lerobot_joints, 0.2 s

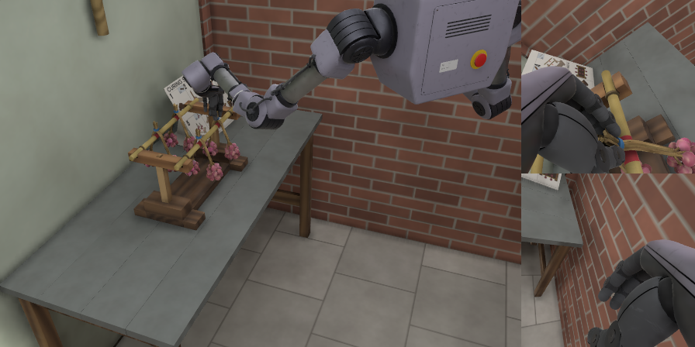R joints 5 21 121 21 -88 7, 480 -330 360, -1 2 -100, 100 9 -1, 30, tips 15 24 124, 22 69 125, 5 69 125, -13 70 122, -33 70 110. L joints 31 26 71 50 -77 -47, 602 404 293, 1 -2 -100, -78 62 -2, 11, tips 15 -32 124, 21 -58 126, 5 -59 126, -11 -52 122, -29 -53 109. Torso joints 636. Base. Camera -942 856 1121, 77 -30 -56, -39 -92 -3
{"right_j1.pos": 5.5, "right_j2.pos": 20.5, "right_j3.pos": 121.3, "right_j4.pos": 21.4, "right_j5.pos": -88.0, "right_j6.pos": 6.9, "right_grip.pos": 31, "right_thumb_x.pos": 15.4, "right_thumb_y.pos": 23.9, "right_thumb_z.pos": 124.0, "right_index_x.pos": 22.5, "right_index_y.pos": 69.0, "right_index_z.pos": 124.9, "right_middle_x.pos": 5.0, "right_middle_y.pos": 69.1, "right_middle_z.pos": 125.1, "right_ring_x.pos": -12.8, "right_ring_y.pos": 69.7, "right_ring_z.pos": 122.0, "right_little_x.pos": -32.9, "right_little_y.pos": 69.9, "right_little_z.pos": 109.5, "left_j1.pos": 31.1, "left_j2.pos": 25.6, "left_j3.pos": 71.0, "left_j4.pos": 50.0, "left_j5.pos": -77.3, "left_j6.pos": -46.6, "left_grip.pos": 11, "left_thumb_x.pos": 14.9, "left_thumb_y.pos": -32.3, "left_thumb_z.pos": 124.4, "left_index_x.pos": 21.4, "left_index_y.pos": -57.5, "left_index_z.pos": 125.5, "left_middle_x.pos": 5.0, "left_middle_y.pos": -58.9, "left_middle_z.pos": 125.7, "left_ring_x.pos": -11.2, "left_ring_y.pos": -51.7, "left_ring_z.pos": 121.8, "left_little_x.pos": -29.4, "left_little_y.pos": -53.2, "left_little_z.pos": 108.8, "t1.pos": 635.9, "forward.pos": 0.0, "left.pos": 0.0, "turn_left.pos": 0.0}

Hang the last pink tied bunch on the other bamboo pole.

{"right_j1.pos": 5.5, "right_j2.pos": 20.5, "right_j3.pos": 121.3, "right_j4.pos": 21.4, "right_j5.pos": -88.0, "right_j6.pos": 6.9, "right_grip.pos": 31, "right_thumb_x.pos": 15.4, "right_thumb_y.pos": 24.0, "right_thumb_z.pos": 124.0, "right_index_x.pos": 22.5, "right_index_y.pos": 68.9, "right_index_z.pos": 125.0, "right_middle_x.pos": 5.0, "right_middle_y.pos": 69.1, "right_middle_z.pos": 125.0, "right_ring_x.pos": -13.1, "right_ring_y.pos": 69.7, "right_ring_z.pos": 122.0, "right_little_x.pos": -32.4, "right_little_y.pos": 69.2, "right_little_z.pos": 109.5, "left_j1.pos": 31.1, "left_j2.pos": 25.6, "left_j3.pos": 70.9, "left_j4.pos": 50.0, "left_j5.pos": -77.2, "left_j6.pos": -46.6, "left_grip.pos": 13, "left_thumb_x.pos": 14.9, "left_thumb_y.pos": -31.3, "left_thumb_z.pos": 124.4, "left_index_x.pos": 21.3, "left_index_y.pos": -57.7, "left_index_z.pos": 125.6, "left_middle_x.pos": 5.0, "left_middle_y.pos": -59.1, "left_middle_z.pos": 125.9, "left_ring_x.pos": -11.2, "left_ring_y.pos": -53.7, "left_ring_z.pos": 121.8, "left_little_x.pos": -29.4, "left_little_y.pos": -55.2, "left_little_z.pos": 108.8, "t1.pos": 635.8, "forward.pos": 0.0, "left.pos": 0.0, "turn_left.pos": 0.0}
